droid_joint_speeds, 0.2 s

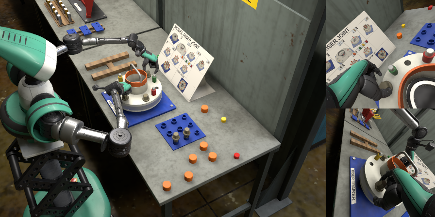R joints 85 47 -83 125 58 -54 31, 438 3 959, 13 7 -99, 61 78 13, 29, tips 15 19 124, 18 83 126, 6 43 74, -10 41 66, -21 39 60. L joints 91 30 -80 63 80 -62 16, 669 124 962, -12 -7 -99, -94 34 9, 29, tips 25 -14 125, 15 -73 126, 6 -43 74, -10 -40 67, -22 -39 60. Torso joints 248. Base. Camera -23 -1310 2220, 34 63 -70, 88 -48 -1

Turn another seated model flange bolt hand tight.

[-0.03, 0.28, 0.03, 0.13, 0.11, 0.08, -0.16, 0.74, 0.000, 0.000, 0.000, 0.000, 0.000, 0.000, 0.000, 0.000, 0.000, 0.000, 0.000, 0.000, 0.000, 0.000, 0.000, 0.03, -0.30, 0.08, -0.60, 0.09, 0.00, -0.35, 0.77, 0.005, 0.001, 0.001, 0.000, 0.000, 0.000, 0.000, 0.000, 0.000, 0.000, 0.000, 0.000, 0.000, 0.000, 0.000, 0.000, -0.001, 0.001, 0.01]
